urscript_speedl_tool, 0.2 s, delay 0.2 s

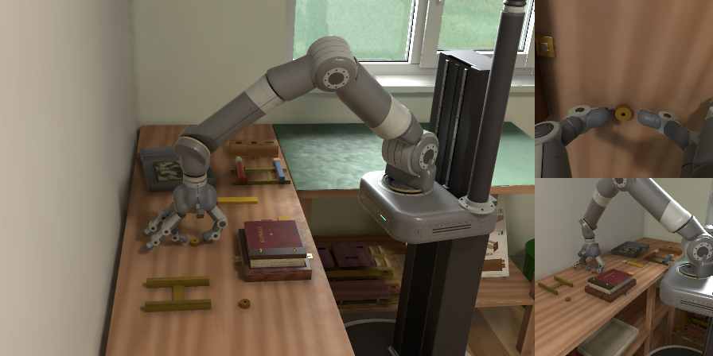R -163 893 1513, -2 100 6, -98 -1 -20, 37, tips 0 -31 158, 30 123 159, 0 29 161, -30 125 156. Base. Camera 913, 1 42 91, 100 -3 0

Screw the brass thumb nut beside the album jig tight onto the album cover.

speedl(in_tool([0.000, 0.000, 0.000, 0.00, 0.00, 0.00]), a=5)
rq_move(192)
set_thumb([0.000, 0.000, 0.000])
set_index([0.000, 0.000, 0.000])
set_middle([0.000, 0.000, 0.000])
set_ring([0.000, 0.000, 0.000])
set_base([0.000, 0.000, 0.00])
